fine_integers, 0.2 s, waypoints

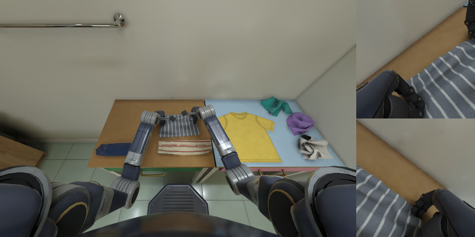R 564 -106 795, -1 5 -100, 100 2 -1, 40, tips 16 19 124, 23 74 125, 6 74 124, -10 41 62, -21 40 56. L 532 99 795, 0 -7 -100, -100 3 0, 0, tips 15 -35 124, 23 -45 124, 5 -49 125, -10 -43 56, -22 -42 51. Base. Head 0 54. Camera 104 0 1448, 58 0 -81, 0 -100 0
56446,-10567,79549,-21643,-22137,-469,4029,1566,1873,12391,2325,7448,12492,635,7357,12405,-987,4064,6233,-2123,3971,5633,53234,9927,79507,21538,-22196,726,0,1523,-3542,12366,2258,-4528,12400,546,-4930,12454,-969,-4301,5585,-2189,-4174,5104,0,0,0,16,9508

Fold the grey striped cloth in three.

56342,-10578,79358,-21619,-22098,-395,4184,1553,1930,12363,2327,7552,12500,640,7598,12512,-985,4059,6359,-2147,3899,5799,53257,9995,79010,21531,-22194,701,109,1543,-4282,12154,2223,-4416,12367,536,-4648,12333,-978,-4324,5568,-2156,-4175,5105,1,-86,1,-8,9508
